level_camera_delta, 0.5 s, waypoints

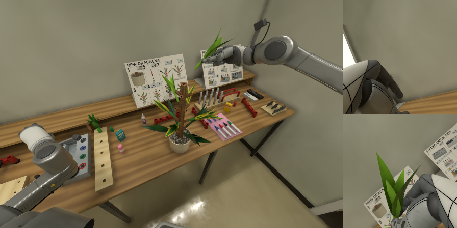R 136 200 531, -93 36 10, 17 15 97, 0, tips 17 40 133, 17 61 134, 7 49 68, -11 46 60. L -554 451 350, -55 68 48, 63 72 -30, 14, tips 15 -29 134, 17 -72 135, 7 -47 80, -11 -44 71. Base. Camera 712, 0 69 73, 100 0 0

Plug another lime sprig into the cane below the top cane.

R505628478483474518500t498509497i501491497m500499500r500500500 L500500500500500500499t500500500i500500500m500500500r500501500 B500500500
